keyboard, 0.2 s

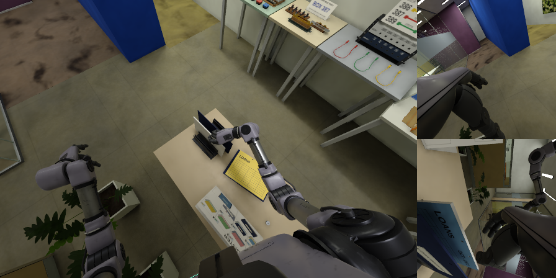R 38 771 325, -51 64 57, -74 0 -67, 40, tips 15 20 124, 23 75 125, 5 74 125, -11 40 66, -27 37 59. L -555 655 167, 0 99 15, 70 11 -70, 96, tips 15 12 123, 26 -105 124, 5 -106 125, -16 -106 122, -40 -102 103. Base. Camera 1819, 0 93 36, 100 0 0

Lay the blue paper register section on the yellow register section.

R> x1 B 3 0 -0.2
